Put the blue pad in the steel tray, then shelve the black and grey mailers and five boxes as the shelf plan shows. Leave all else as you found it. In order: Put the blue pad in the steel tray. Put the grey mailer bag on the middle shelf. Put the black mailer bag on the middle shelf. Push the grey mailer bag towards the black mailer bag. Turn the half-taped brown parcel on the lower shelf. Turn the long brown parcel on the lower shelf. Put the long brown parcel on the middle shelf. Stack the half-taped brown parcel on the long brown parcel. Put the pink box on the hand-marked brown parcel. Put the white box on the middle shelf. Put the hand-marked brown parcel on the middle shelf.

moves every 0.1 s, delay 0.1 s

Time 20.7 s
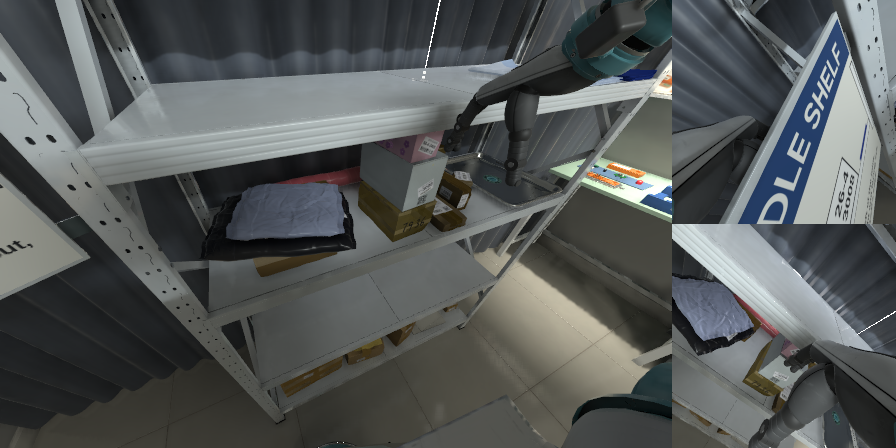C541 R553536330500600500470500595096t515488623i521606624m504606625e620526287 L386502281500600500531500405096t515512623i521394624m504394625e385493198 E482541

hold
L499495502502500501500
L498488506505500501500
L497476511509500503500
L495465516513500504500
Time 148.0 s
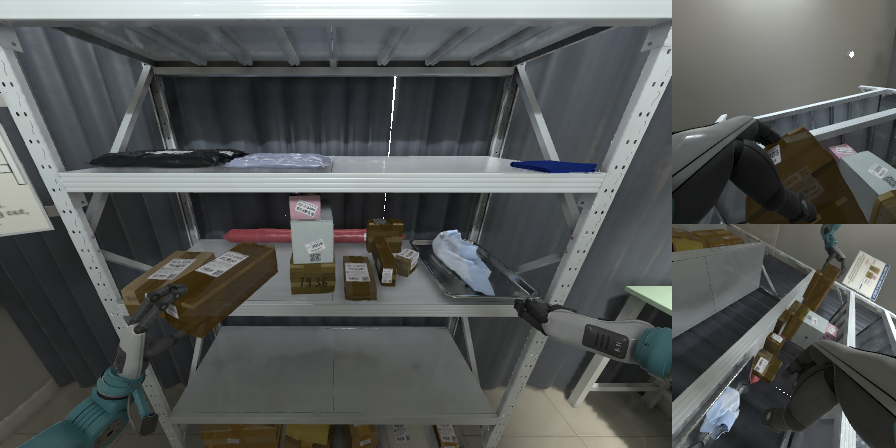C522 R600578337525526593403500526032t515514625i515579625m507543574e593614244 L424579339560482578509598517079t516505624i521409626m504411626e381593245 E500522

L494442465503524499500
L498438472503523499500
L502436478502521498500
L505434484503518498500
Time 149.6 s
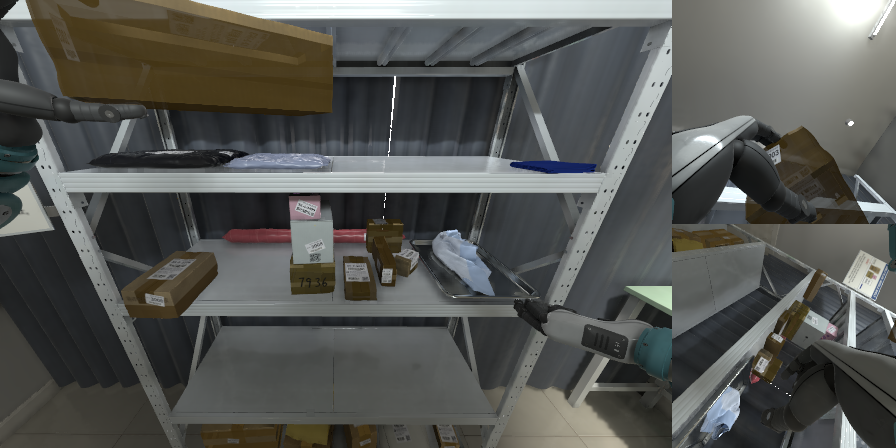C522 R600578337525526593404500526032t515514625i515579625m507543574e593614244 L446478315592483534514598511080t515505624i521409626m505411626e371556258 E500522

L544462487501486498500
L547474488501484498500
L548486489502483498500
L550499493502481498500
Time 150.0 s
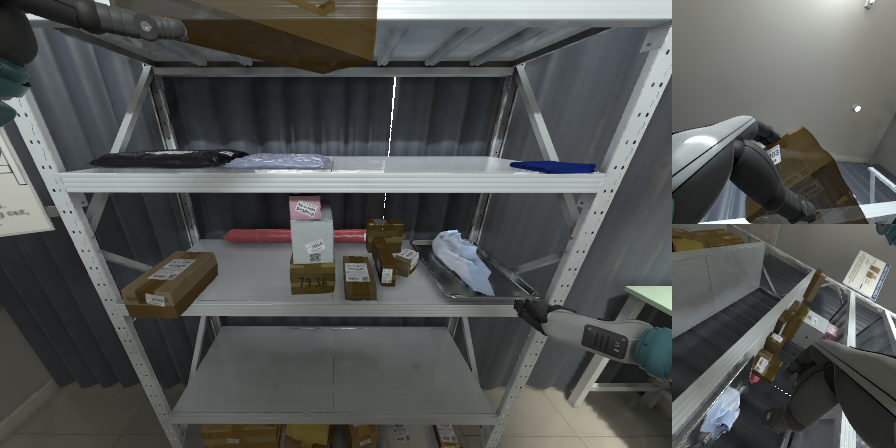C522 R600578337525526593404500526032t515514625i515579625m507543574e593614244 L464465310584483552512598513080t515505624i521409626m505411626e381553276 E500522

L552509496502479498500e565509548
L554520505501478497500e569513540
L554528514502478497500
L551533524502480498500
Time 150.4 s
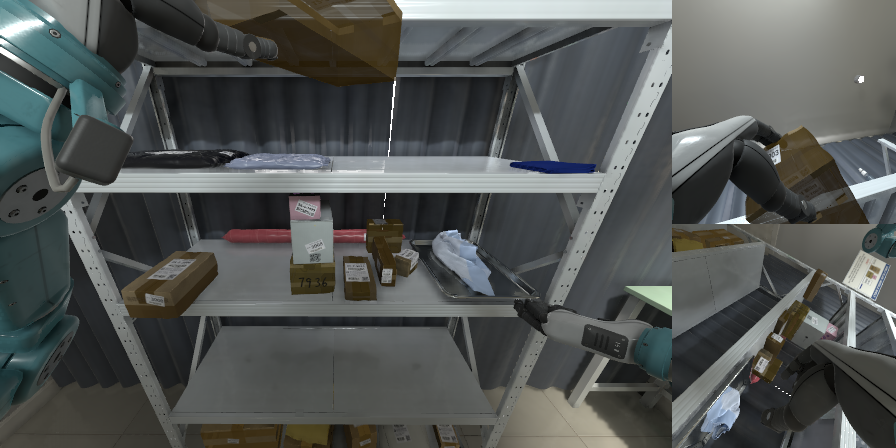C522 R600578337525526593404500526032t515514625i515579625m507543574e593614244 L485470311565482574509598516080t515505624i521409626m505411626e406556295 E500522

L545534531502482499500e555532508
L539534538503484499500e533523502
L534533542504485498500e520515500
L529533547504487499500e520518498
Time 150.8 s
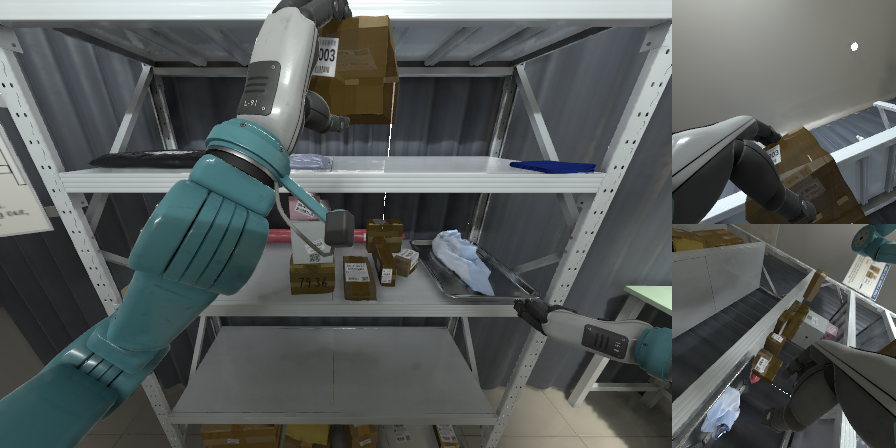C522 R600578337525526593404500526032t515514625i515579625m507543574e593614244 L503485326544482588505598518080t515505624i521409626m505411626e429567300 E500522

L525531550504489499500e524522495
L521530552504490500500e523520494
L516526551504491500500e522513495
L511521547504493499500e518507498
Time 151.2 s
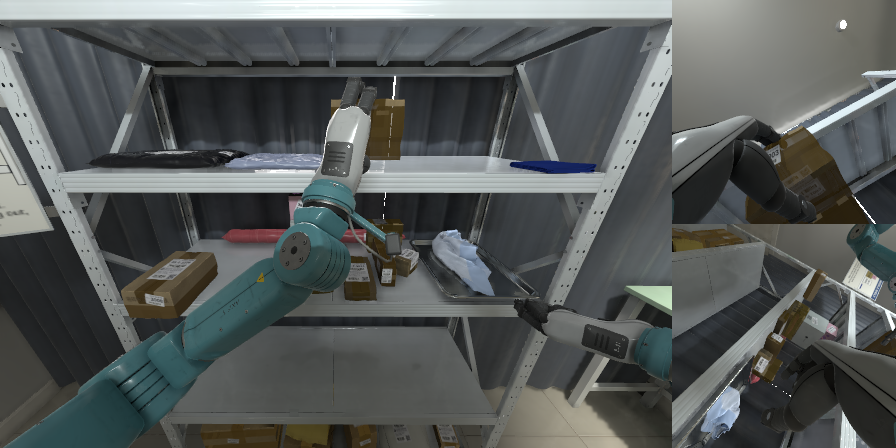C522 R600578337525526593404500526032t515514625i515579625m507543574e593614244 L513499347530480593502598521080t515505624i521409626m505411626e438574299 E500522

L507515539504495499500e515501500
L503510527503496499500e509498500
L501507515501498500500
L499507507499499500500
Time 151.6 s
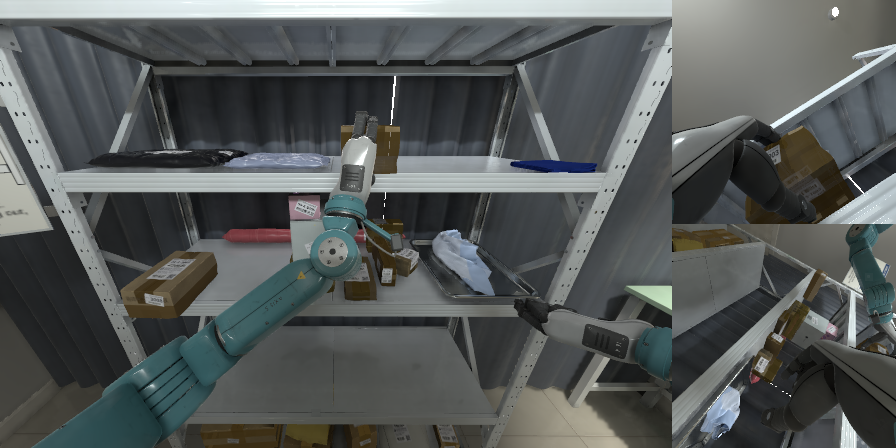C522 R600578337525526593404500526032t515514625i515579625m507543574e593614244 L515506363523478595502598522080t515505624i521409626m505411626e444576298 E500522

L499507503499500501500
L500504501t502461499i499515501m499506499
Lt503461498m499507499
hold
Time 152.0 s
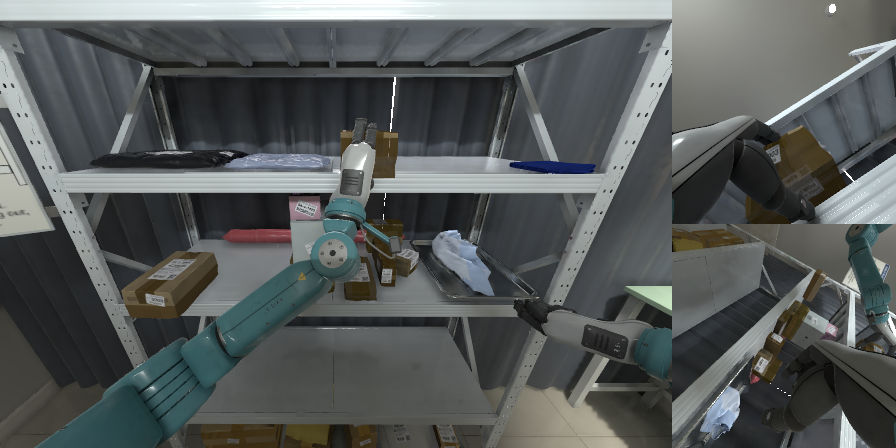C522 R600578337525526593404500526032t515514625i515579625m507543574e593614244 L515508364523481595501598520080t515503624i521407626m504410626e445576298 E500522

hold
L500499501
hold
hold
hold
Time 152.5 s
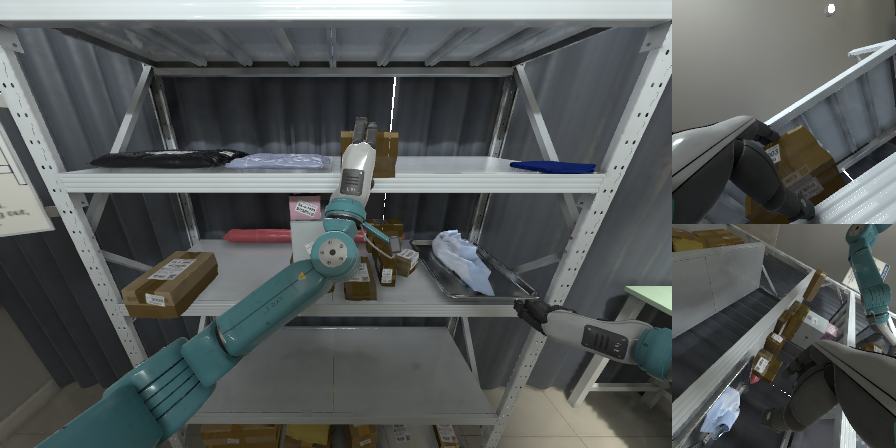C522 R600578337525526593404500526032t515514625i515579625m507543574e593614244 L515508364524481595501598519080t515503624i521406626m504409626e445576298 E500522

hold
L500499500501500500500
hold
hold
hold
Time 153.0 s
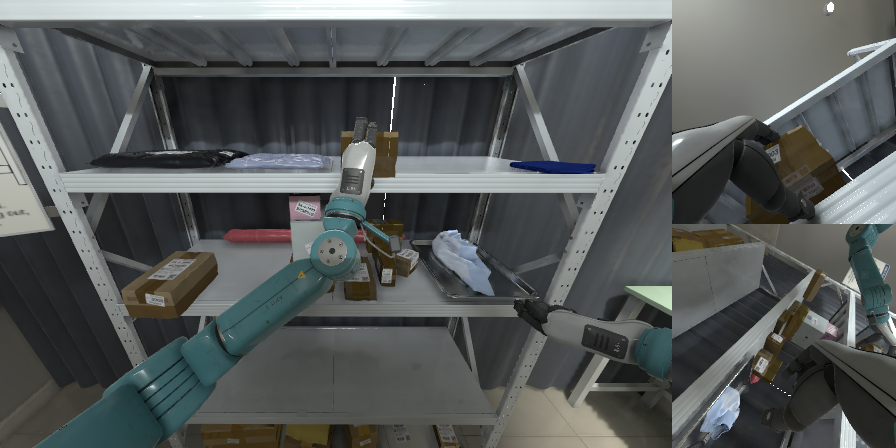C522 R600578337525526593404500526032t515514625i515579625m507543574e593614244 L516508365524482596500598518080t515503624i521406626m504409626e445576298 E500522

L500500499501500500500t502470500i500515501m500507499
Lt500489501i500506501m500503500
Lt500501500i500499500m500499500
Lt500501500i500499500
Lt500501500i500499500m500498500
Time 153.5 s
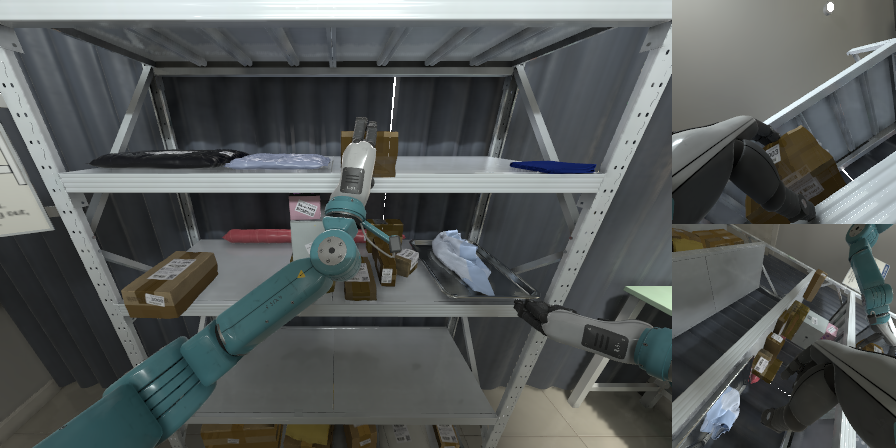C522 R600578337525526593404500526032t515514625i515579625m507543574e593614244 L516508364524482596500598518082t515504624i521405625m504409626e445576298 E500522

Lt500501500i500499500m500497500
Lt500503500i500496500m500494500
Lt500510498i500490498m500486499
Lt500511496i500485495m500484497
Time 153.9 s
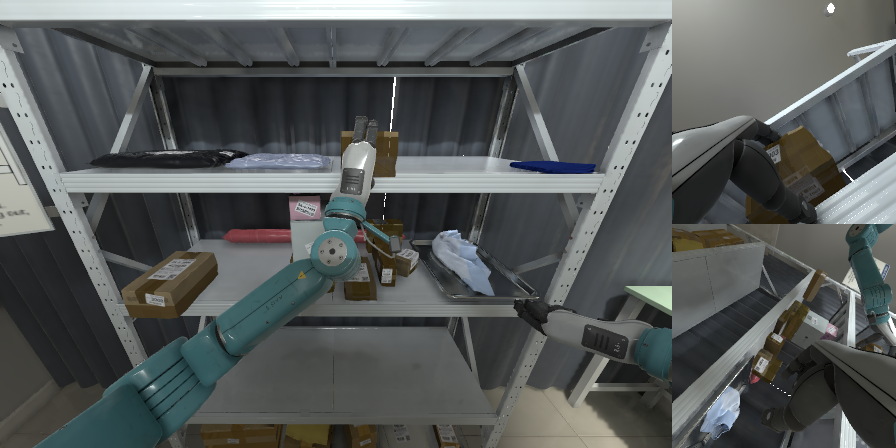C522 R600578337525526593404500526032t515514625i515579625m507543574e593614244 L516508364524482595500598519088t515507624i521401625m504405626e445576298 E500522

Lt500507497i500487495
Li500496498
hold
Lt500499500i500503501
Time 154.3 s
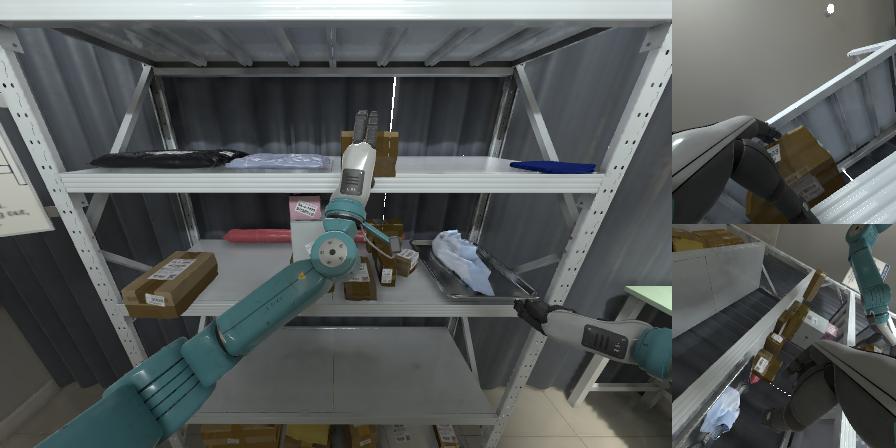C522 R600578337525526593404500526032t515514625i515579625m507543574e593614244 L516508364524481595500598519096t515518620i521387621m504390623e445576298 E500522

hold
L500500499
L500501492
L499502483
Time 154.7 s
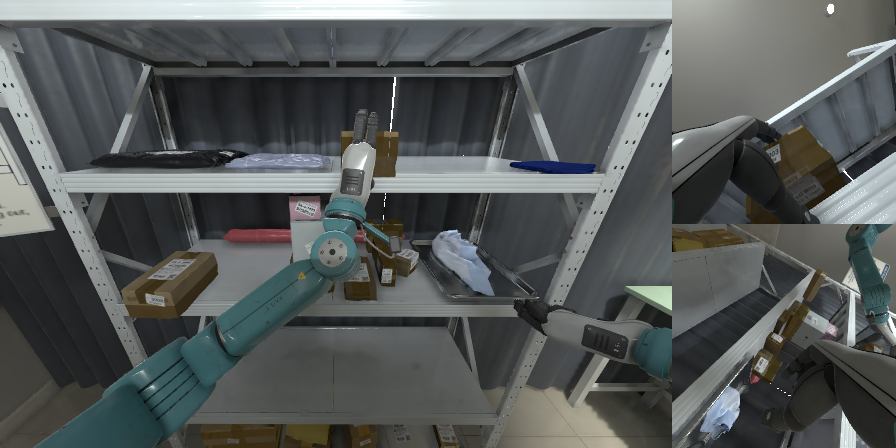C522 R600578337525526593404500526032t515514625i515579625m507543574e593614244 L516508364524481595500598519096t515516621i521390621m504389623e445576298 E500522

L500502475500499500500
L500500471499499500500
L496500470496501501500
L489502473493503503500e484504499
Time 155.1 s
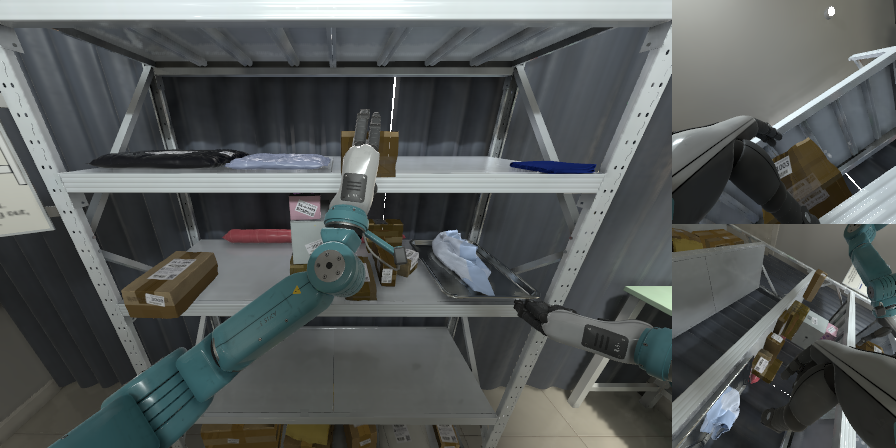C522 R600578337525526593403500526032t515514625i515579625m507543574e593614244 L515508355523482596500598519096t515517620i521390621m504389623e444580297 E500522

L476506480489504506500e466499500
L463512488486506508500e450495498
L453517496488510508500e434498490
L449521501492513507500e424498480
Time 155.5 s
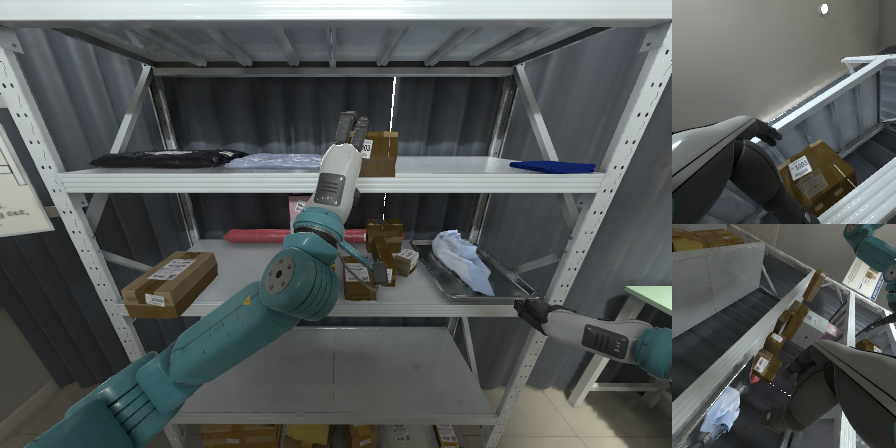C522 R600578337525526593403500526032t515514625i515579625m507543574e593614244 L506512346529498596493600504096t515517620i521390621m504389623e431580296 E500522

L450522505495517506500
L454521506497519506500
L455521506499519505500
L456522506499517504500
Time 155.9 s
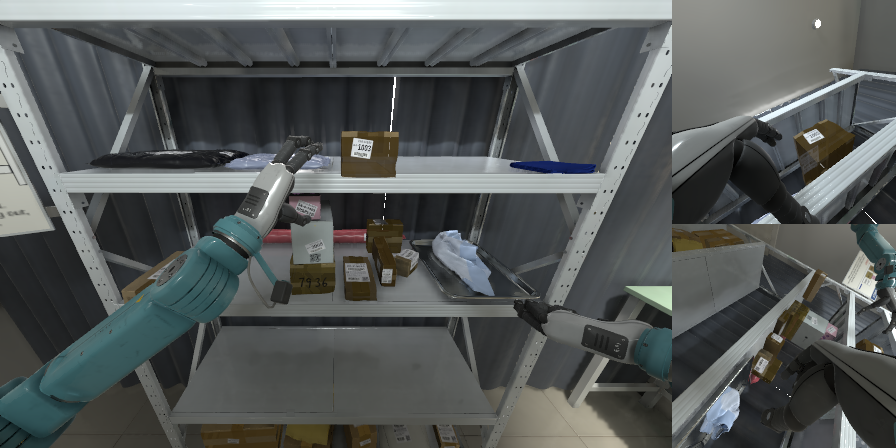C522 R600578337525526593403500526032t515514625i515579625m507543574e593614244 L487521347549509586484599499096t515517620i521390621m504389623e401579285 E500522

L454525506500513503500
L452527506501508501500
L450531504503505498500
L449533503504502496500
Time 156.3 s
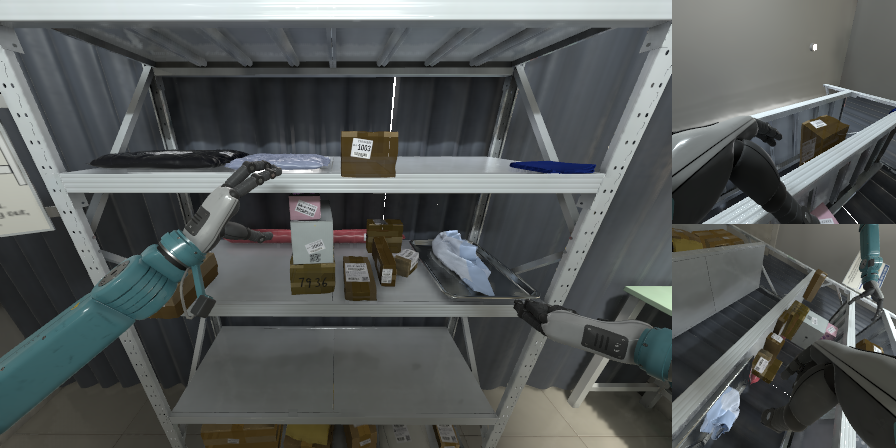C522 R600578337525526593403500526032t515514625i515579625m507543574e593614244 L468531349564512576480598502096t515517620i521390621m504389623e387583270 E500522

L449535501502499496500
L450535500500496497500
L451536498499493496500
L451537497499491495500
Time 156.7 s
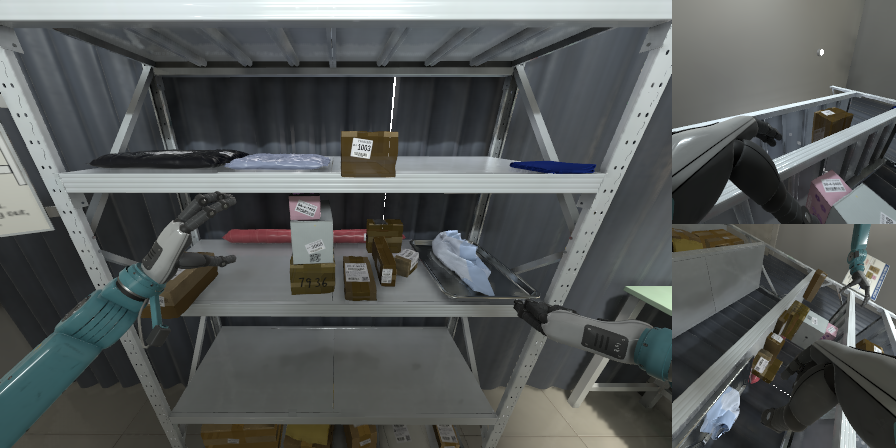C522 R600578337525526593403500526032t515514625i515579625m507543574e593614244 L447545349565506576485599505096t515517620i521390621m504389623e387595256 E500522

L452538497500491495500e511524471
L453539497500493497500e511519477
L453541497501495497500e510514482
L453541497501496496500e509510488
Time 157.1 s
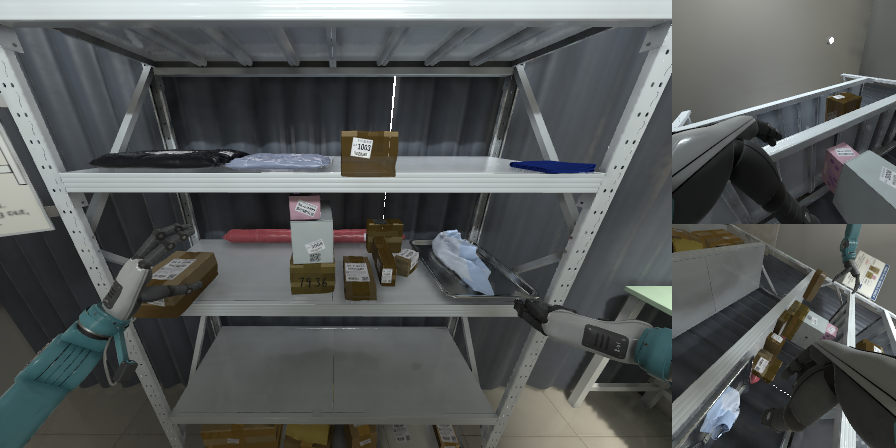C522 R600578337525526593403500526032t515514625i515579625m507543574e593614244 L426560348557503582490599503096t515517620i521390621m504389623e390603244 E500522

L454541497502494496500
L456541497503492497500
L456542499504488496500
L457542502505484495500
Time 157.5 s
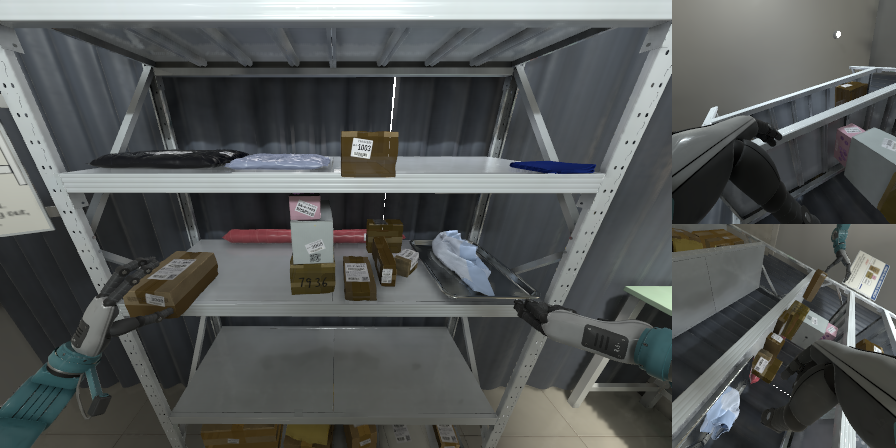C522 R600578337525526593403500526032t515514625i515579625m507543574e593614244 L406576346550498587494600506096t515517620i521390621m504389623e394607240 E500522

L463539507506485495500
L470533512506488496500
L480523514505492497500
L488514513503494498500
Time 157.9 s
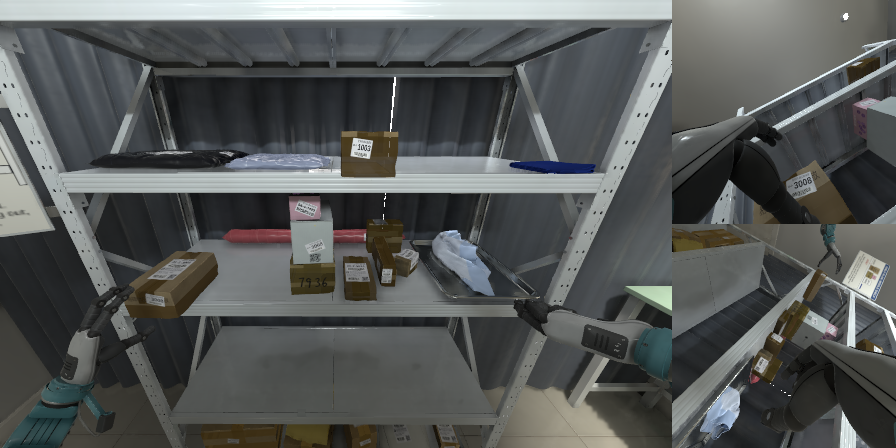C522 R600578337525526593404500526032t515514625i515579625m507543574e593614244 L390592349532487594499599514096t515517620i521390621m504389623e401611246 E500522

L495506509
L499502504500499499500
hold
hold
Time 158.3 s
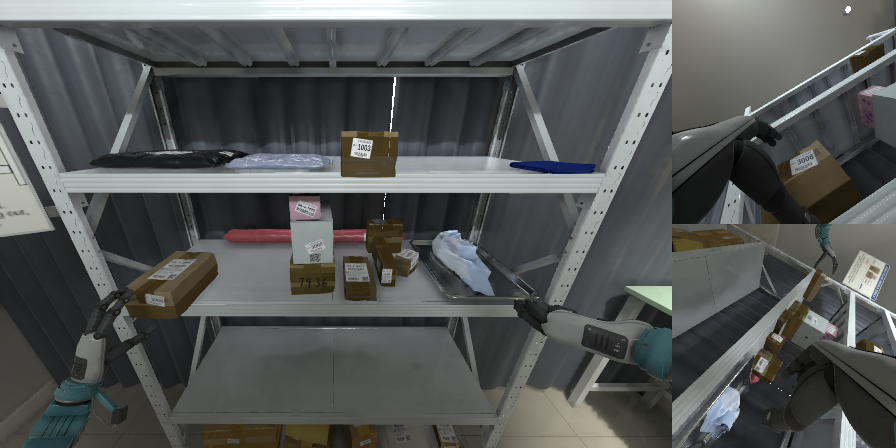C522 R600578337525526593404500526032t515514625i515579625m507543574e593614244 L386595353527483595501599517096t515517620i521390621m504389623e403609253 E500522

hold
L498500508500498500500
L498501517500497500500
L499501524
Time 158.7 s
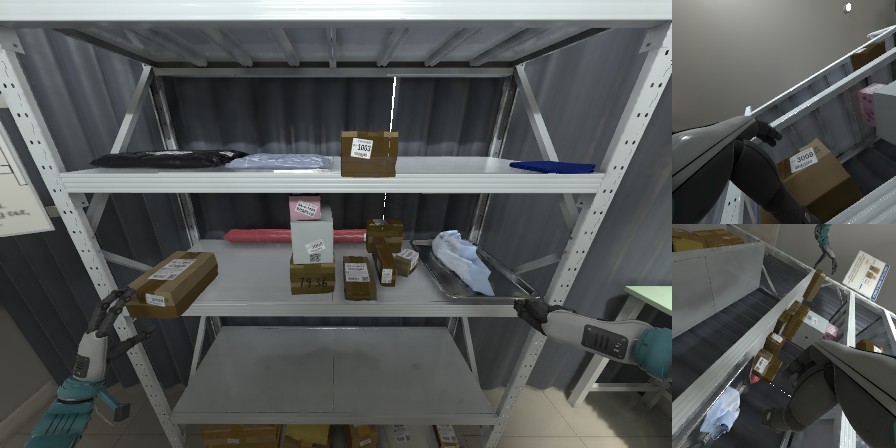C522 R600578337525526593404500526032t515514625i515579625m507543574e593614245 L386595355525483595501599517096t515517620i521390621m504389623e403609254 E500522

L500501526500499500500
L500500522
L501500515
L501500507
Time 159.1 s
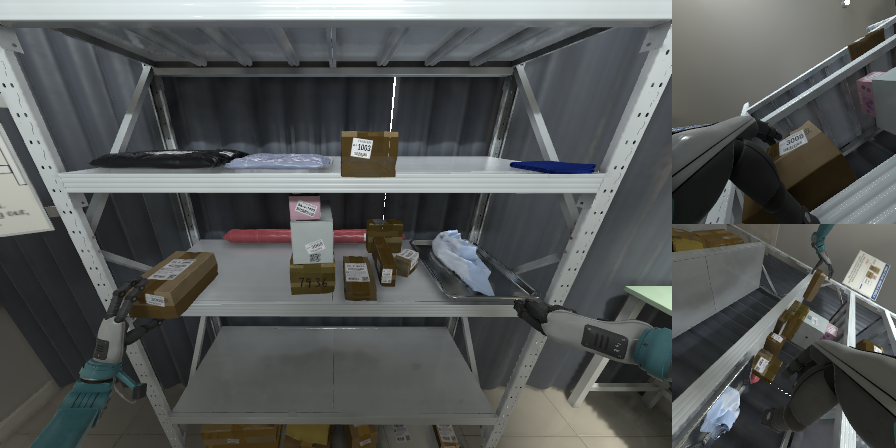C522 R600578337525526593404500526032t515514625i515579625m507543574e593614244 L386596364524483596500598518096t515517620i521390621m504389623e404603267 E500522

hold
hold
Lt500498501i500502501m500502501
Lt500493504i500507504m500508503
Lt500490504i500510504m500511503
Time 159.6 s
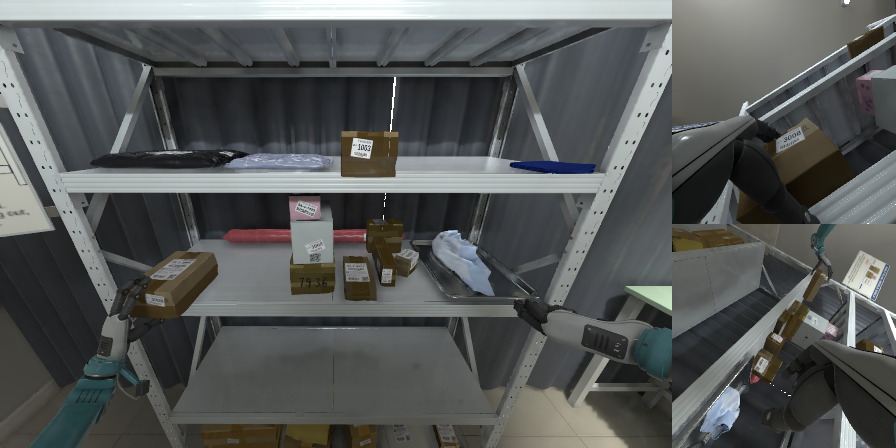C522 R600578337525526593404500526032t515514625i515579625m507543574e593614244 L386596365524483596500598517096t515516621i521391622m504390623e404601269 E500522

Lt500490503i500511503m500511502
Lt500491501i500498499m500511500
Lt500500499m500511500
Lt500509498m500511500
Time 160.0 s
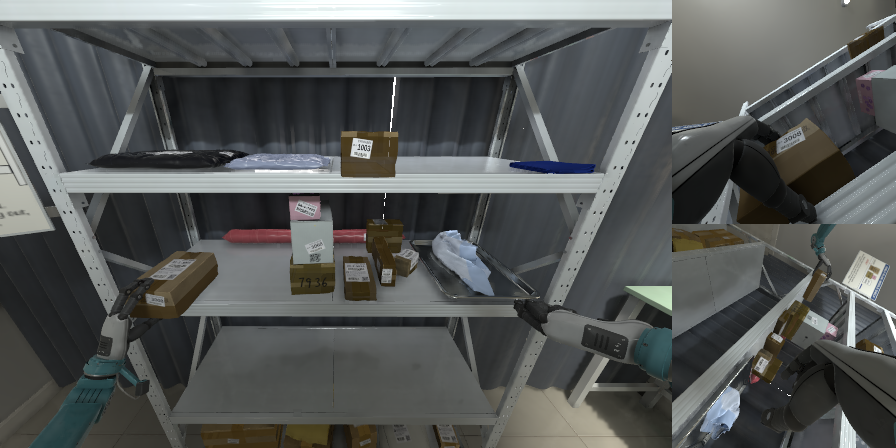C522 R600578337525526593404500526032t515514625i515579625m507543574e593614244 L386596365524483596500599517089t515504624i521396624m504404625e404601269 E500522

Lt500493501i500509502m500501500
Lt500477502i500519504m500504500
Lt501462501i499526504m501507499
Lt501464498i499524502m501510499
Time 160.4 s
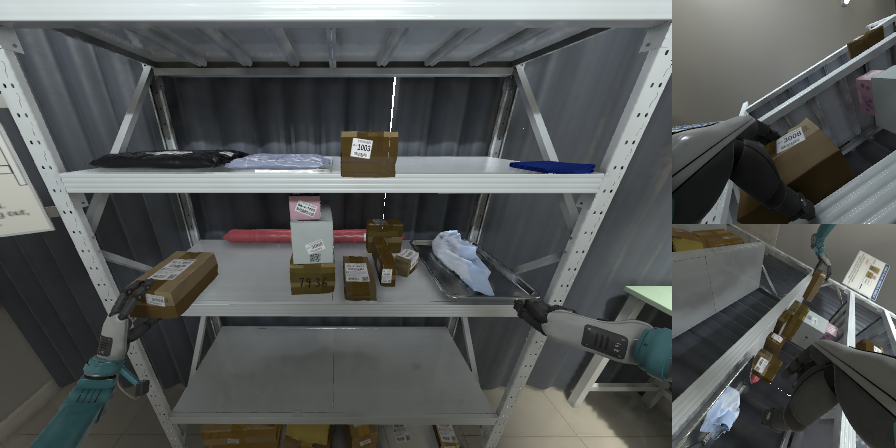C522 R600578337525526593404500526032t515514625i515579625m507543574e593614244 L386596365524483596500599517082t515502625i521401625m504408626e404601269 E500522

Lt502464498m500511499
hold
Lm500510499
Li500518501
hold
L500500500
hold
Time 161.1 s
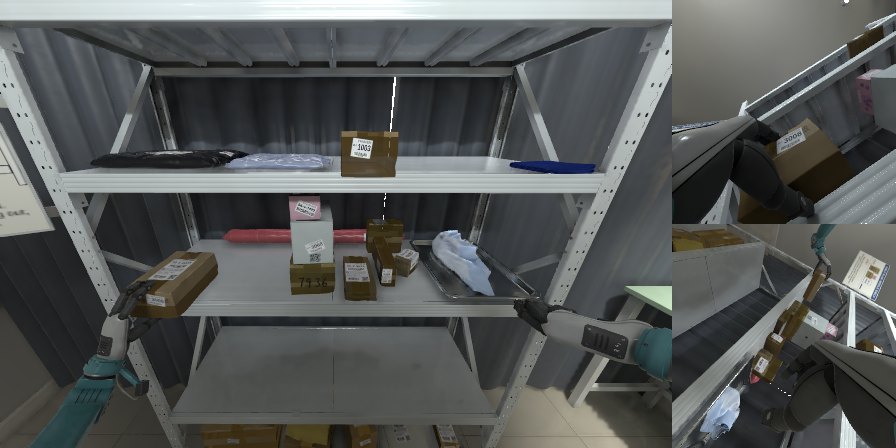C522 R600578337525526593404500526032t515514625i515579625m507543574e593614244 L386596365524484596500599517077t515501625i521407626m504410625e404601269 E500522

hold
L500494497503501499500
L501487492505502499500
L503482481506506499500
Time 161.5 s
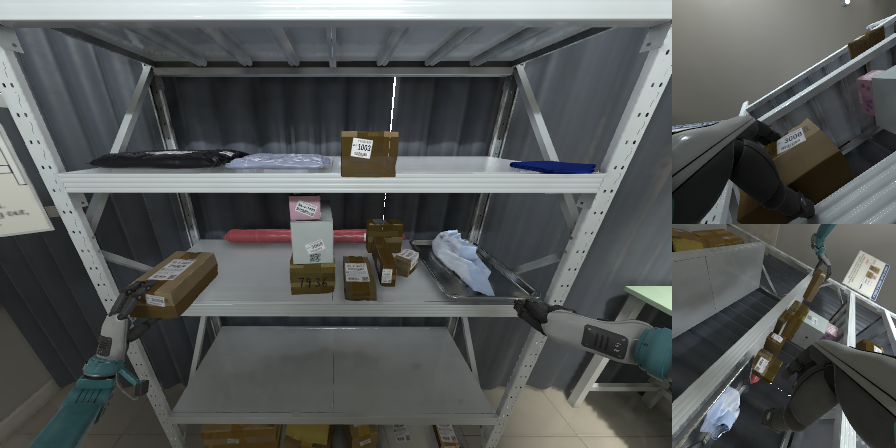C522 R600578337525526593404500526032t515514625i515579625m507543574e593614244 L386595364524483595501598518078t515502625i521408626m504411625e404601269 E500522

L507479469504510500500i499515501m500508499
L514473460503514500500
L521466455502517500500
L527459456502517500500
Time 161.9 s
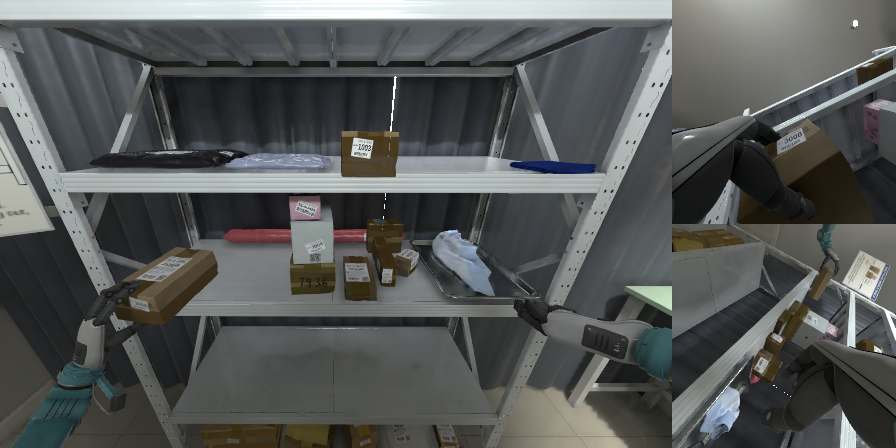C522 R600578337525526593403500526032t515514625i515579625m507543574e593614244 L391586351539480590504598520078t515502625i521408626m504411625e401607256 E500522

L531456458503516500500e491505461
L533453461503514500500e493502468
L534452464502513500500
L535450467502512499500
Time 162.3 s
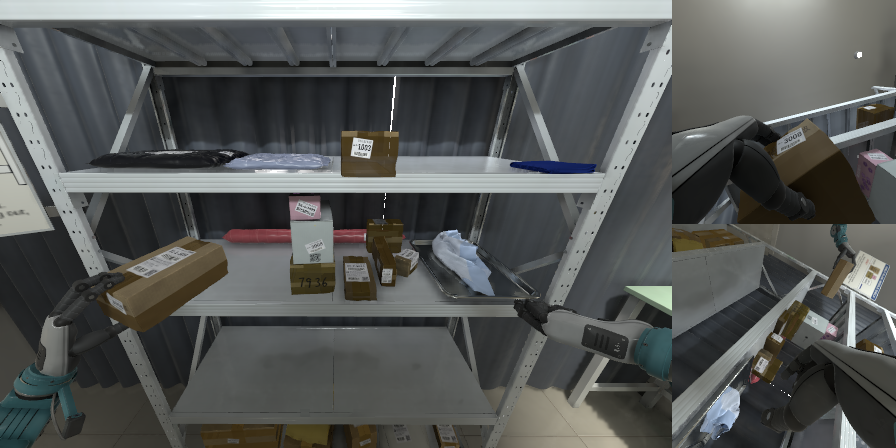C522 R600578337525526593403500526032t515514625i515579625m507543574e593614244 L404569334557480580508598518078t515502625i521408626m504411625e396609237 E500522

L535449471502511499500
L535447475503510499500
L535446479503509500500
L535444483502507499500
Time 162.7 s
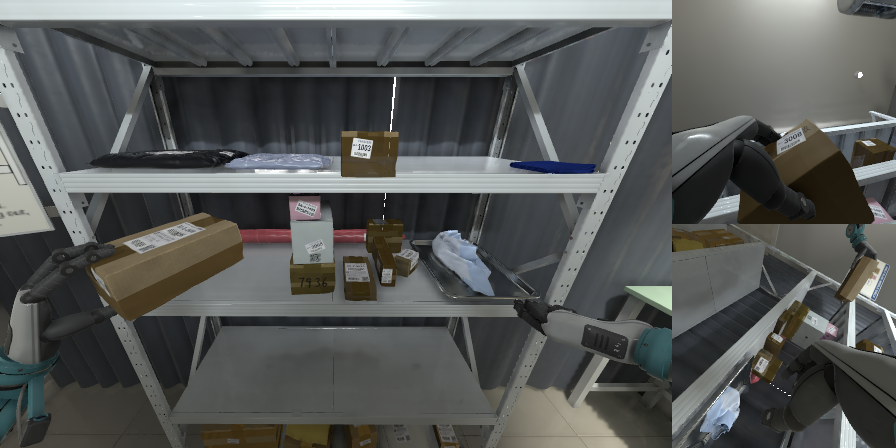C522 R600578337525526593404500526032t515514625i515579625m507543574e593614244 L418548323568480570511598517078t515502625i521408626m504411625e391606230 E500522

L536443488502505499500
L536443492502504499500
L535443495502503499500
L535443498
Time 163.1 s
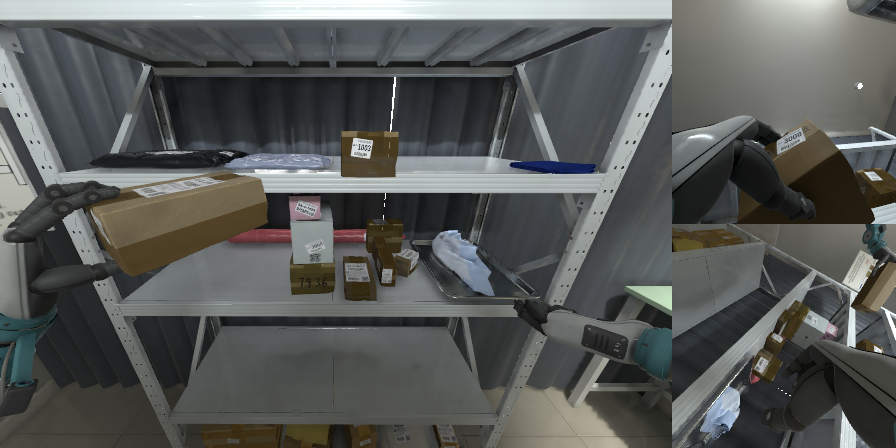C522 R600578337525526593404500526032t515514625i515579625m507543574e593614244 L433524318573480565512598517078t515502625i521408626m504411625e386601236 E500522

L536442499
L537443500501498499500
L539444500502496499500
L542446501502494499500
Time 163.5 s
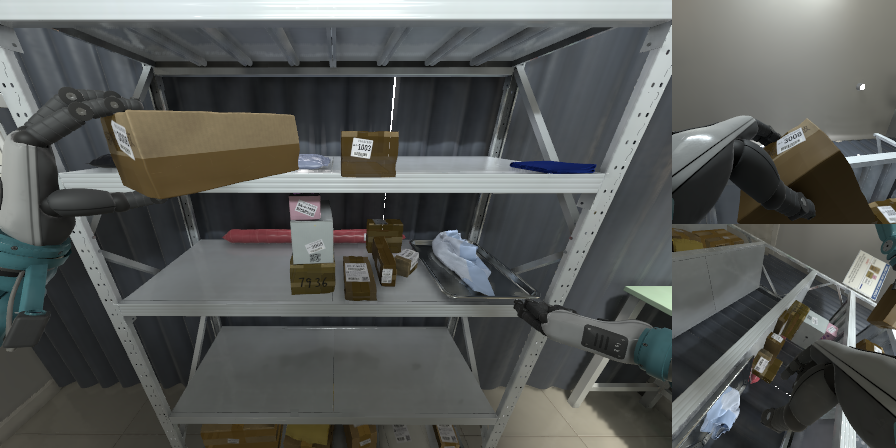C522 R600578337525526593404500526032t515514625i515579625m507543574e593614244 L449501318573480565512598517078t515502625i521408626m504411625e382590255 E500522

L545448502502493499500e521460561
L550454505502491499500t500463498e533460561
L555461508501488499500e547464561
L561473514501486499500e562471556
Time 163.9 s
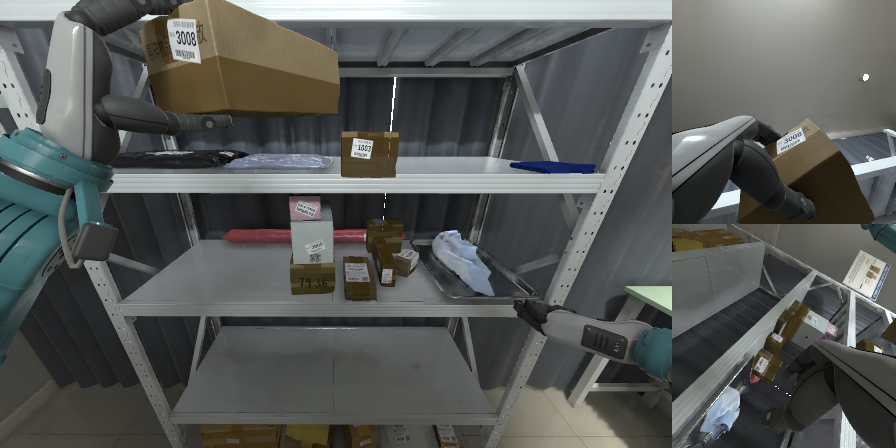C522 R600578337525526593404500526032t515514625i515579625m507543574e593614244 L468482320565479573511598518078t515502625i521408626m504411625e390573279 E500522

L564483519501485500500
L564494525501484500500
L562502529502484500500e572498523
L559510534502484500500e560497514
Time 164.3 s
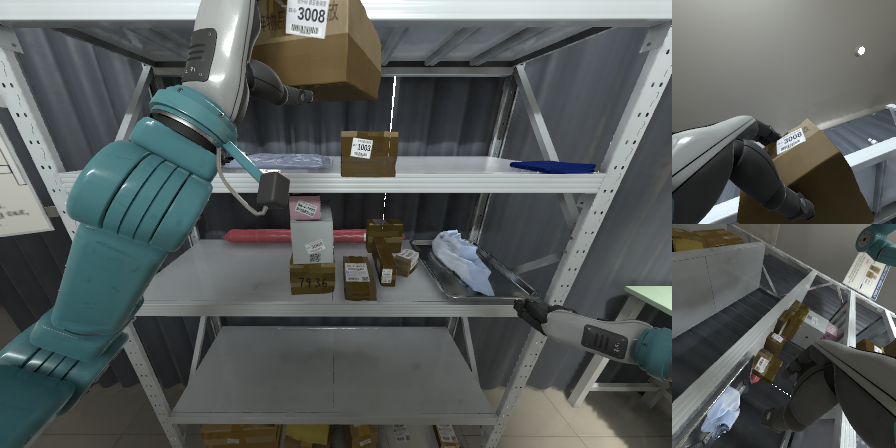C522 R600578337525526593404500526032t515514625i515579625m507543574e593614244 L493477329548480585506598519078t514502625i521408626m504411625e417563298 E500522

L552513537502484500500e553499507
L541513537502486499500e547504502
L530512533503488499500e538505499
L518511525502491500500
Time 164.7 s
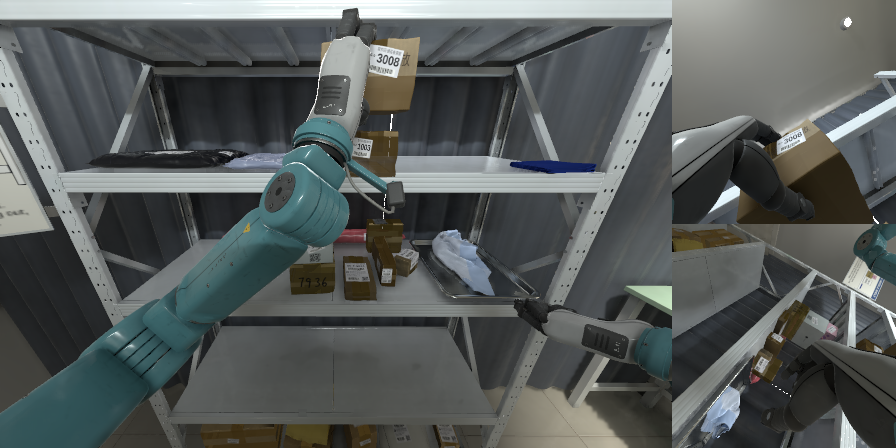C522 R600578337525526593404500526032t515514625i515579625m507543574e593614244 L512482344529479593503598521078t514502625i521408626m504410625e440563302 E500522

L509509517500495500500
L503508509498498500500t502463498i500514501m500508500
L501509504497499501500
L500505500499500501500
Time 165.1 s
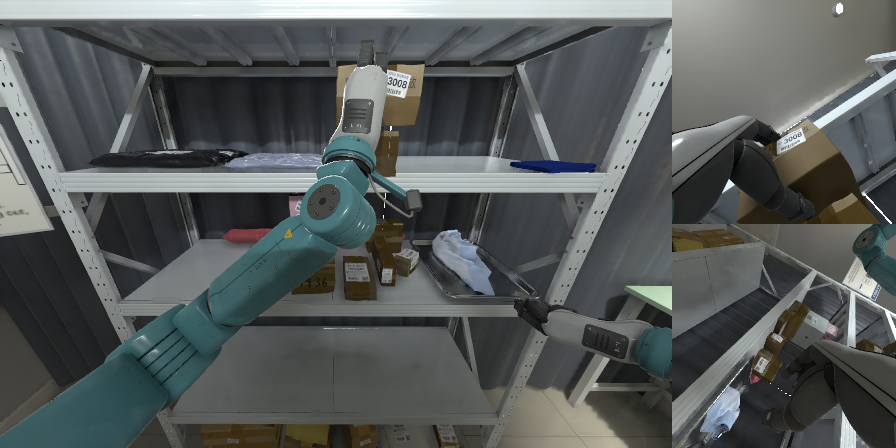C522 R600578337525526593404500526032t515514625i515579625m507543574e593614244 L515486351522481596501598519078t514502625i521408626m504410626e447564301 E500522

hold
hold
L500500500
hold
L500501500t501481501i500507501m500504500
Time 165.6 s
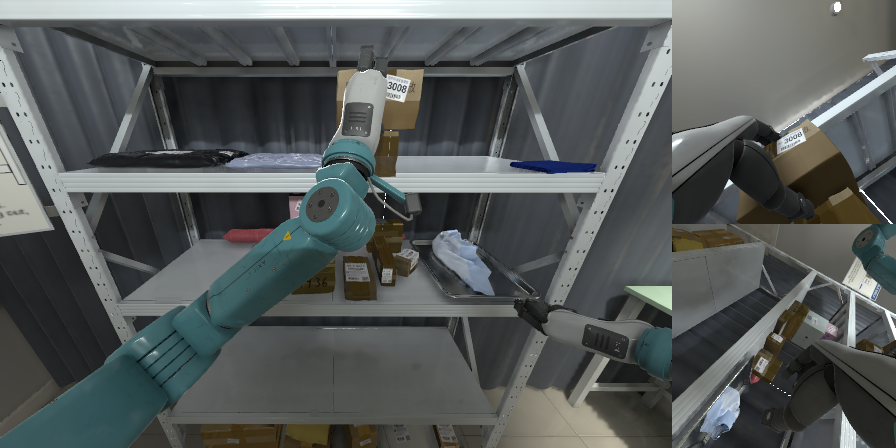C522 R600578337525526593404500526032t515514625i515579625m507543574e593614244 L515487351522482596500598518078t515502625i521408626m503410626e447565301 E500522

Lt499500500i500501500m500501500
Lt500501500i500499500m500499500
L500501500500500500500t500501500i500499500m500499500
Lt500501501i500499501m500498500
